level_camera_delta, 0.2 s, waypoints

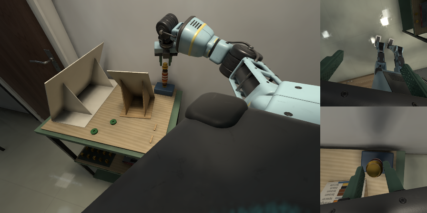R 28 345 672, 0 94 35, 100 0 1, 36. L -312 168 -112, 0 100 0, 70 0 72, 110. Base. Head -46 46. Camera 556, 0 71 70, 100 0 0

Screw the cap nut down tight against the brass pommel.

R500499500500449500500 L500500500
